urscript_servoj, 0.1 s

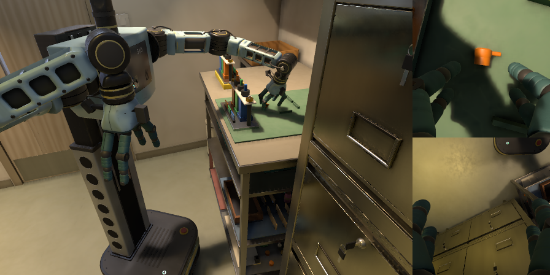R joints 91 95 -67 136 -72 107 134, 304 -329 1093, 0 0 -100, 0 100 0, 112, tips 19 -66 131, 19 66 131, -19 66 131, -19 -66 131. L joints 83 45 -97 60 -101 97 58, 517 427 906, -27 30 -91, 75 66 0, 53, tips 18 38 131, 19 -31 131, -19 -43 131, -19 44 132. Torso joints 720. Base. Camera 605 -694 1402, -29 80 -52, 95 31 -6
servoj([1.5904, 1.6498, -1.1683, 2.3769, -1.2586, 1.8601, 2.3437]) # right
rq_move(0) # right
set_thumb([0.019, -0.066, 0.131]) # right
set_index([0.019, 0.066, 0.131]) # right
set_middle([-0.019, 0.066, 0.131]) # right
set_ring([-0.019, -0.066, 0.131]) # right
servoj([1.4426, 0.7925, -1.6907, 1.0553, -1.7675, 1.6923, 1.0045]) # left
rq_move(134) # left
set_thumb([0.018, 0.038, 0.131]) # left
set_index([0.019, -0.031, 0.131]) # left
set_middle([-0.019, -0.043, 0.131]) # left
set_ring([-0.019, 0.044, 0.132]) # left
set_torso([0.720])
set_base([0.000, 0.000, 0.0000])

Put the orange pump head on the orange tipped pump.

servoj([1.5890, 1.6495, -1.1700, 2.3778, -1.2608, 1.8578, 2.3442]) # right
servoj([1.4564, 0.7932, -1.6867, 1.0550, -1.7633, 1.7121, 0.9977]) # left
rq_move(126) # left
set_thumb([0.018, 0.037, 0.131]) # left
set_index([0.019, -0.036, 0.131]) # left
set_middle([-0.019, -0.051, 0.130]) # left
set_ring([-0.019, 0.052, 0.131]) # left
set_base([0.000, 0.000, 0.0002])
